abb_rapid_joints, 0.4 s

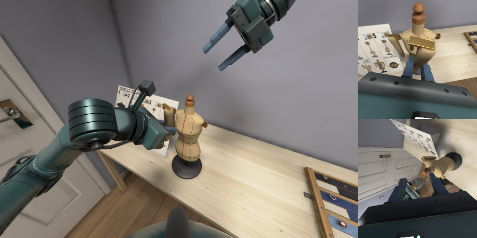R joints 141 39 -122 84 -24 66 29, 490 -103 487, 14 67 -73, 13 -75 -65, 61. L joints 56 29 -45 140 -135 94 29, 400 27 310, 62 -51 -60, -72 -67 -18, 18. Torso joints 396. Base. Camera 116 0 558, 80 -1 -60, -1 -100 0
T_ROB_R: MoveAbsJ [141.4,38.6,-121.6,84.3,-23.8,66.0,29.1], vmax, fine, tool0;
T_ROB_R: g_MoveTo 60.5;
T_ROB_L: MoveAbsJ [55.7,28.7,-45.1,140.3,-135.0,93.7,29.3], vmax, fine, tool0;
T_ROB_L: g_MoveTo 17.8;
Set_torso [396.3];
Set_base [0.0,0.0,0.0];

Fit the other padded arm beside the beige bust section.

T_ROB_R: MoveAbsJ [143.4,47.3,-120.1,90.8,-31.1,66.3,15.0], vmax, fine, tool0;
T_ROB_R: g_MoveTo 65.5;
T_ROB_L: MoveAbsJ [58.6,14.9,-60.8,136.2,-145.0,97.0,46.4], vmax, fine, tool0;
T_ROB_L: g_MoveTo 11.4;
Set_base [0.1,0.1,0.0];
